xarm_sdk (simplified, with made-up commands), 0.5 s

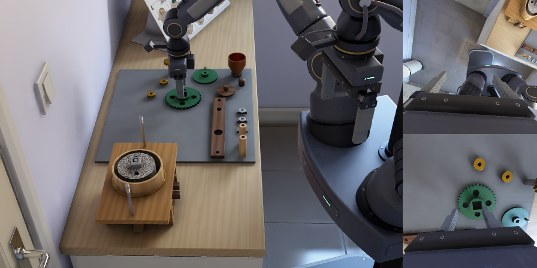R 397 -517 66, 0 1 -100, -30 -95 -1, 58. L 268 219 493, 0 0 -100, 0 -100 0, 110. Base. Camera 653 864 1070, -17 -74 -65, -97 25 -4
right.set_servo_cartesian([396.8, -517.0, 66.1, -179.7, 0.4, -17.5])
right.set_gripper_position(447)
left.set_servo_cartesian([267.8, 218.6, 493.0, 180.0, 0.1, 0.0])
left.set_gripper_position(850)
base.move(0.0, 0.0, 0.0)

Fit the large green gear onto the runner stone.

right.set_servo_cartesian([389.9, -537.3, 55.0, -179.9, -0.2, -17.0])
left.set_servo_cartesian([267.8, 218.7, 493.0, 180.0, 0.0, 0.0])
base.move(-0.1, -0.1, 0.0)
